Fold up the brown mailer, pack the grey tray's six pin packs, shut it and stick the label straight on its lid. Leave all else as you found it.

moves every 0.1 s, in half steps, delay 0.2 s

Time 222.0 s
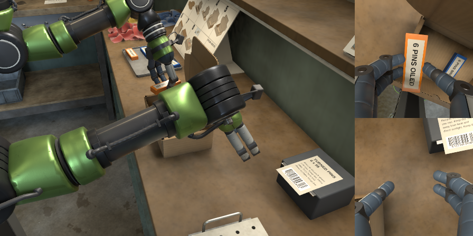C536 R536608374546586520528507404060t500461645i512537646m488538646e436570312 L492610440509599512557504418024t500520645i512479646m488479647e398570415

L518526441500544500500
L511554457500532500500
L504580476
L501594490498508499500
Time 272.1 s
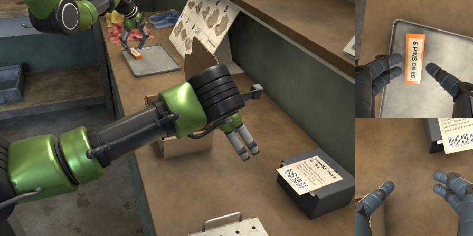C536 R535607374546586520528507404060t500461645i512537646m488538646e436570312 L455628549490599510587504550036t500527645i512474646m488474646e418563452

hold
hold
hold
Lt500496500i500504500m500505500
hold
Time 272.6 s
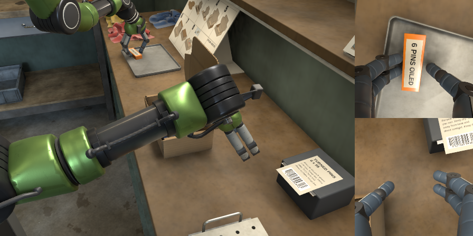C536 R535607374546586520528507404060t500461645i512537646m488538646e436570312 L455632549490599510586504551036t500527645i512474646m488474646e418563453

L499498498i500504500m500505500
Lt500496500i500504500m500505500
Li500504500m500501500
Li500502499m500503499
Lt500490497i500508498m500509497
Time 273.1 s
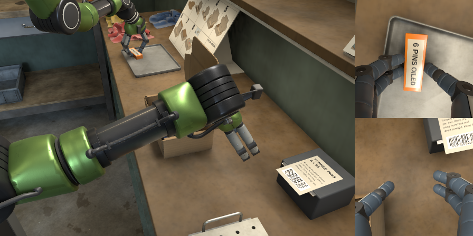C536 R535607374546586520528507404060t500461645i512537646m488538646e436570312 L455632549490599510586504551027t500523645i512478647m488479647e418563453

Lt500482493i500514495m500515495
Lt500480491i500516494m500516494
Lt500480492i500516495m500517494
L499476496
L500440494500502500500
L508420471500510500500i500517494m500518494
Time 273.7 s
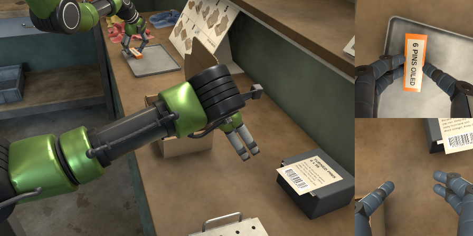C536 R536607374546586520528507404060t500461645i512537646m488538646e436570312 L455632549490599510586504551024t500521644i512479646m488480646e418563453

L522426431500524500500
L535446393500538500500
L541462370500546500500
L543472360500550500500
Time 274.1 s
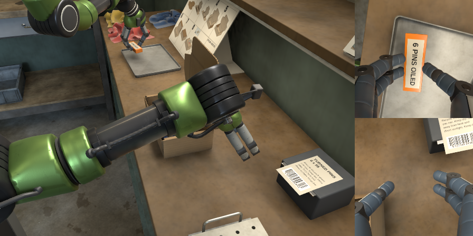C536 R535607374546586520528507404060t500461645i512537646m488538646e436570312 L456623545490599511588503547024t500521644i512479646m488480646e417564449

L544476359500550500500
L546478357500552500500
L546478357498552499500
L546480357498552499500
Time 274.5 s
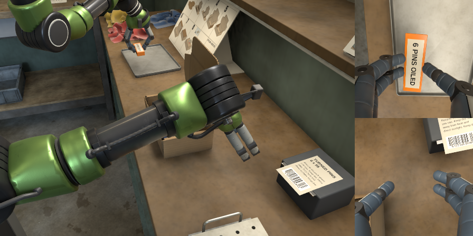C536 R536608374546586520528507404060t500461645i512537646m488538646e436570312 L463618525493599514597504524024t500521644i512479646m488480647e414568435

L546480357498552499500
L544480357498552499500
L546478357498552499500
L544480359498552499500
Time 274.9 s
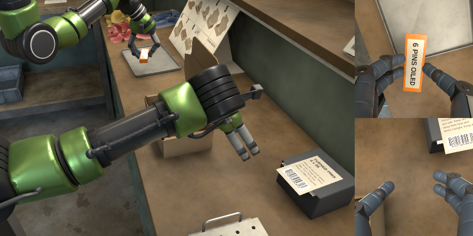C536 R536608374546586520528507404060t500461645i512537646m488538646e436570312 L471614503497599515600504496024t500521644i512479646m488480647e409570423

L545480361498552499500
L542484366498552499500
L539486376498552499500
L535492385498552499500
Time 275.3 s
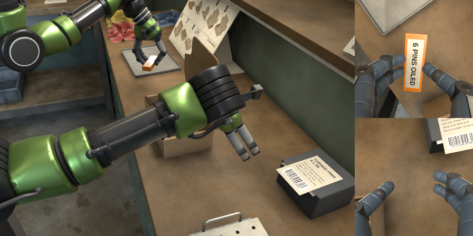C536 R536608374546586520528507404060t500461645i512537646m488538646e436570312 L478611481501599515595504468024t500521644i512479646m488480647e404570415

L532496395498552499500
L531498401498552499500
L528500404498552499500
L527500406498552499500
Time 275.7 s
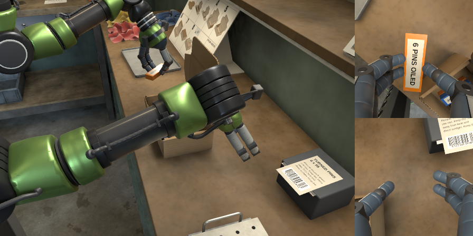C536 R536608374546586520528507404060t500461645i512537646m488538646e436570312 L485610462505599514582504443024t500521644i512479646m488480647e400570413

L527500406498552499500
L527500408498552499500
L527500408498552499500
L527502408498552499500
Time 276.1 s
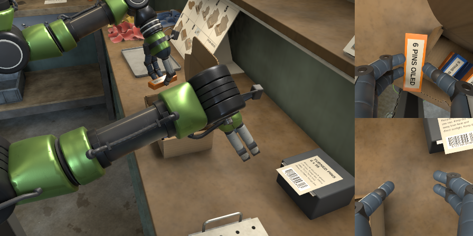C536 R536608374546586520528507404060t500461645i512537646m488538646e436570312 L489610447509599512563504422024t500521644i512479646m488480647e399570414

L526506410498552499500
L523526423500544500500
L516556448500530500500
L508572471
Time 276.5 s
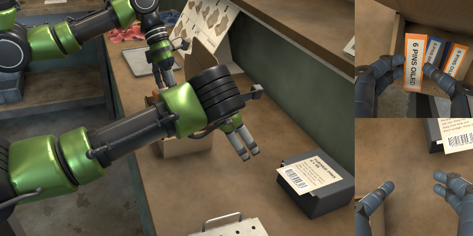C536 R536608374546586520528507404060t500461645i512537646m488538646e436570312 L494611433511599509538504408024t500521644i512479646m488480647e400570416

L501572488
L497554495
L496532499
hold
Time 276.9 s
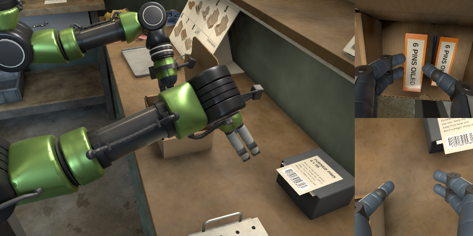C536 R536608374546586520528507404060t500461645i512537646m488538646e436570312 L496620426512599508526504403024t500521644i512479646m488480647e402570417

hold
hold
hold
hold
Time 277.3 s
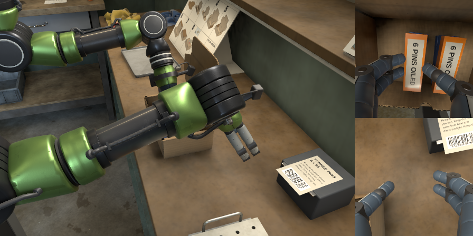C536 R536608374546586520528507404060t500461645i512537646m488538646e436570312 L496624426512599507526504403024t500521644i512479646m488480647e401570417

Lt500482493m500518493
L499500502
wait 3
L498500499t500486495i500513495m500514495
Lt500495499i500505499m500505499
Lt500501500i500499500m500499500
Lt500502500i500498500m500498500
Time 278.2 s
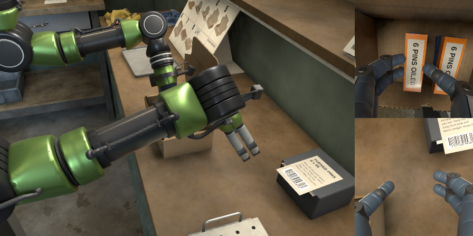C536 R536608374546586520528508404060t500461645i512537646m488538646e436570312 L496624426512599508526504403024t500521644i512480646m488480646e401570417

Lt500502500i500496500m500497500
Lt500503500i500496500m500496500
hold
hold
L498494499t500502500
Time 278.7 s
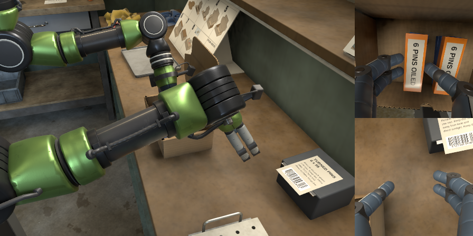C536 R536608374546586520528507404060t500461645i512537646m488538646e436570312 L496624426512599507526504403031t500525645i512476646m488477647e401570417

L498462499
L498428499501502498500
L498410499503512495500i500499500m500498500
L498412499506522491500
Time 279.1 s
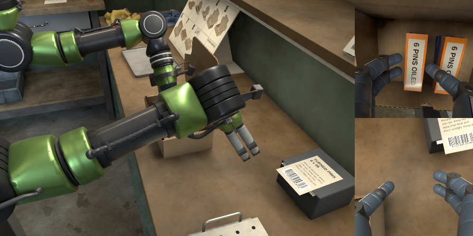C536 R536608374546586520528507404060t500461645i512537646m488538646e436570312 L496623426512599507526504403035t500527645i512474646m488475647e401570417

L498430499509532488500t500501501
L498448499512540485500
L498464499515542483500
L498472501515544483500
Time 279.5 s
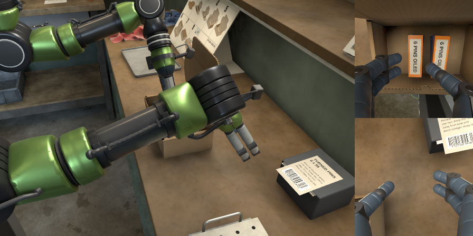C536 R536608374546586520528508404060t500461645i512537646m488538646e436570312 L496610427517598509517506402037t500527645i512473647m488473647e402570417

L498474501515544483500
L498476501513542483500
L498482499509530488500
L498490499
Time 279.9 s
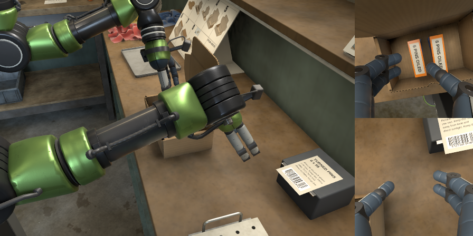C536 R536608374546586520528508404060t500461645i512537646m488538646e436570312 L497605427529595511494513401038t500528646i512473647m488473647e400570417

hold
hold
hold
hold
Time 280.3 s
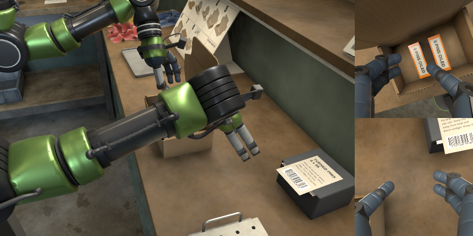C536 R536608374546586520528507404060t500461645i512537646m488538646e436570312 L497603427535593511483518403038t500528646i512473647m488473647e400570416

B494505499
B485513498
B473522497
B464530496
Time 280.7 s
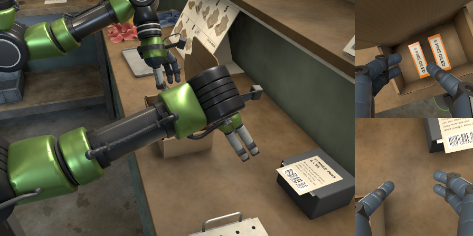C536 R535608374546587521528508404060t500461645i512537646m488538646e435570312 L496603427535593511482518403038t500528646i512473647m488473647e399570417

B457536494
B453540494
B452541494
B453540494
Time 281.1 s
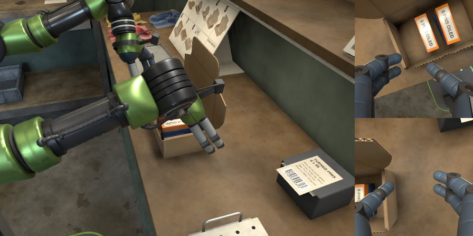C536 R515607380546586520527508404060t500461645i512537646m488538646e417570318 L477602434535593510481518403038t500528646i512473647m488473647e382570424

B458535494
B465529495
B474522496
B484514498
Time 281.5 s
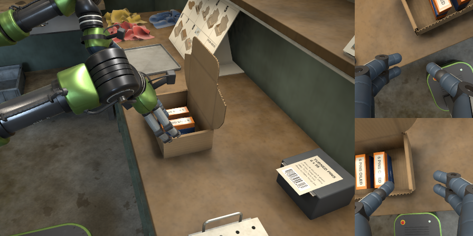C536 R492607389547586519525507404060t500461645i512537646m488538646e394570329 L455603443535593509479518404038t500528646i512473647m488473647e361570435

hold
hold
hold
hold
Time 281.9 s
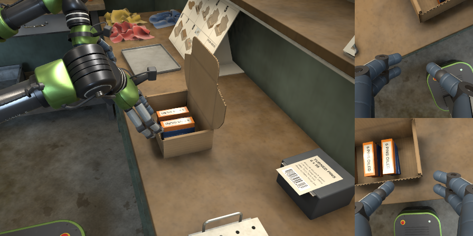C536 R485607392547586519525507403060t500461645i512537646m488538646e384570333 L448602446536593509479518404038t500528646i512473647m488473647e352570439

hold
hold
hold
hold
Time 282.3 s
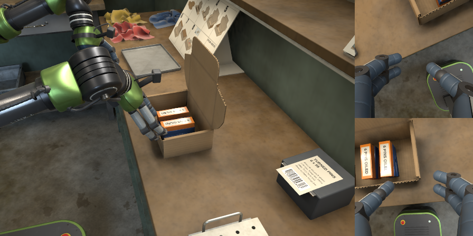C536 R487608391547586519525508403060t500461645i512537646m488538646e385570333 L450603445535593509479518404038t500528646i512473647m488473647e352570439

hold
hold
hold
hold
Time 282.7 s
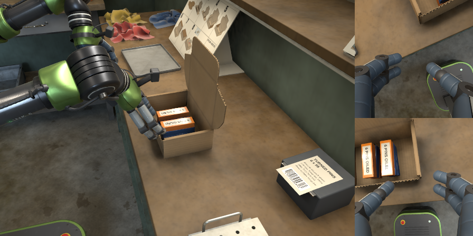C536 R486608391547586519525507403060t500461645i512537646m488538646e385570333 L450603446535593509479518404038t500528646i512473647m488473647e352570439

hold
R519492499493486496500 L534496511503506497500t500506500i500493500m500494500
R542486497485472494500 L575492522503510495500t500511500i500489500m500489500
R564482494479462492500 L607490533506514491500i500490500
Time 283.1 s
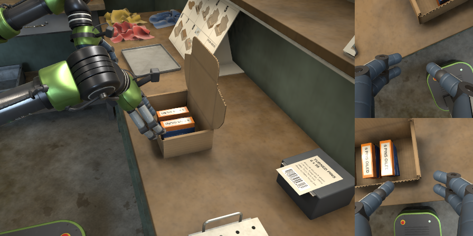C536 R486607391547586519525507403060t500461645i512537646m488538646e385570333 L450603446535593509479518404038t500528646i512473647m488473647e352570439

R570482494477458492500 L621490536506516491500
R570480494477456492500 L623490537507518489500
R568478493477454492500 L621486536507518489500
R566476493477454492500 L617486535507518489500
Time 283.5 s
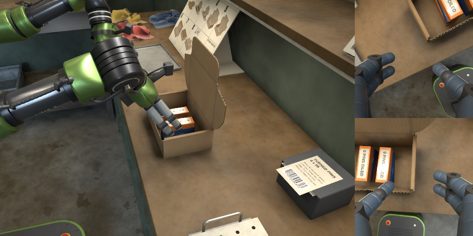C536 R496605391547586519543496410060t500461645i512537646m488538646e395570336 L466602450540591509472521406059t500539646i512463647m488463647e365570442

R566476493477454492500 L617484535507518489500
R569478491478456490500 L619486536507516489500
R570478494478456490500 L615488535507516489500
R570478494475456491500 L584490527506512493500
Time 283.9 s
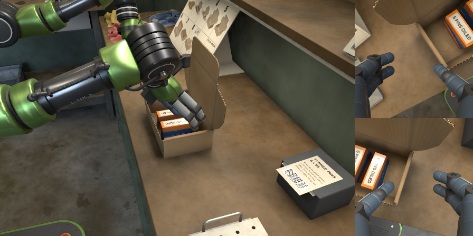C536 R507602390546587520564483425060t500461645i512537646m488538646e409567340 L485600456545589508464526410059t500539646i512462647m488462647e383567446

R566478495477458492500
R545482495483468493500
L502496501
hold
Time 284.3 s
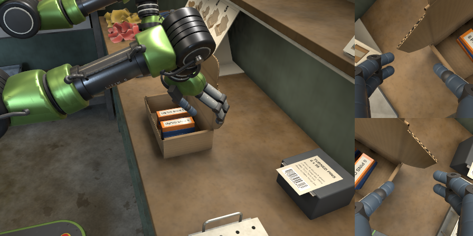C536 R518599389546587520578472445060t500461645i512537646m488538646e423562344 L498599460548587508460530414059t500539646i512462647m488462647e396562450

hold
hold
R500500500
R503498503500502500500 L502498501500498500500
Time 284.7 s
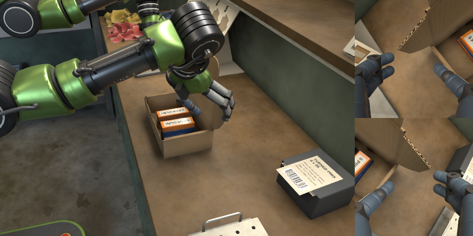C536 R520598388546587520581469450060t500461645i512537646m488538646e427561345 L498598460549587508460530414059t500539646i512462647m488462647e396562450

R523494516506510502500 L525494498494492498500
R539490533510516503500 L550490491491484495500
R534492559510516503500 L561492466491484495500
R515496574508512502500 L556496445493488496500
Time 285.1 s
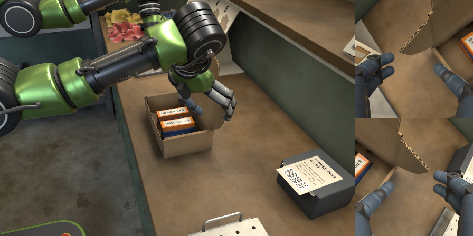C536 R522598390546587520580470448060t500461645i512537646m488538646e427560345 L500598460549587508462530412059t500539646i512462647m488462647e397562450

R499498566512518503500 L538498442488484497500
R492494545515526504500 L520494456485476496500
R490490522521534506500 L505490472479468494500
R491488510525538507500 L498488485475462491500
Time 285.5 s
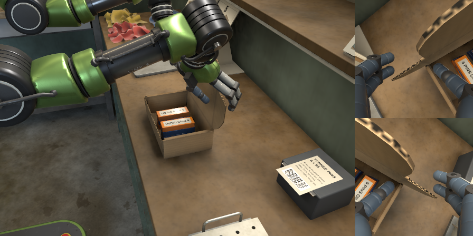C536 R525598400546586521575475439060t500461645i512537646m488538646e432557349 L509598453550586508470525408059t500539646i512462647m488462647e402559449

R489490503527540507500 L492490492473460491500
R490490499527540507500 L490490497473458491500
R486490496527542507500 L488490497473458491500
R487490494527542507500 L486490496473458491500
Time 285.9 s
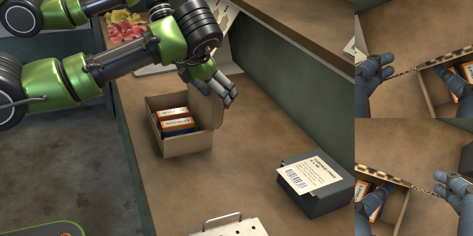C536 R524596402547585522562486422060t500461645i512537646m488538646e428559348 L509596450552585507490514401060t500539646i512462647m488462647e399561448

R485490496528542505500 L485488496474458489500
R485490496529540501500t500501500 L485488494474458487500
R482488497529540499500 L484490491476460483500
R479490501532538496500 L485492488476462481500
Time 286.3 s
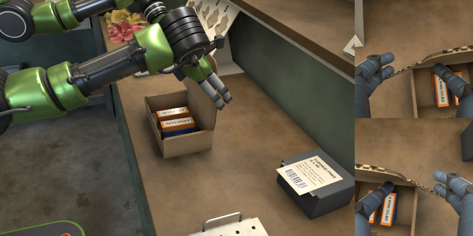C536 R522595402549584524543500410061t500460645i512537646m488538647e422562345 L508595450554584507513499401060t500540646i512462647m488462647e393564447

R471498509534528488500 L480498476478472473500
R460508518534516480500m500499500 L476506465483484464500
R452520526527504470500m500498500 L474518452494496459500m500502499
R450526532516500463500m500496500 L475526446505500458500m500504499
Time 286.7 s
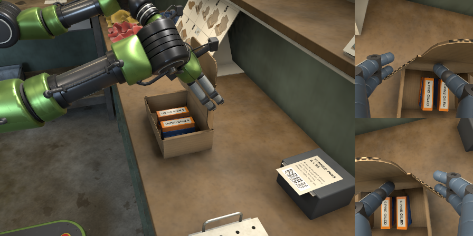C536 R519594402556578528526515405060t500462645i512537646m488540647e413566342 L506594448561579507530485406061t500539646i512462647m488460647e383567445

R460522527508498469500 L480524457510502470500m500506499
Rm500493500 Lm500508500
Rm500492500 Lm500508500
Rm500491500 L500504494m500509500
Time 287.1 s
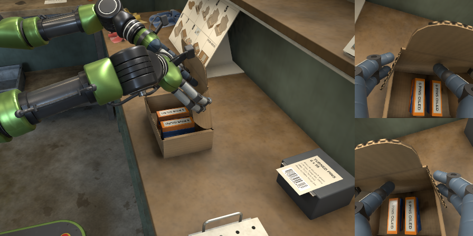C536 R513596406568565534528520406061t500462645i512537646m488543647e401569339 L502596441576565508527480406062t500539646i512462647m488458646e371569442

hold
Rm500492499 Lm500508500
Rt500501500i500499500m500494499 Lt500499500i500501500m500505500
Rt500505500i500495500m500499500 Lt500495500i500505500m500501500
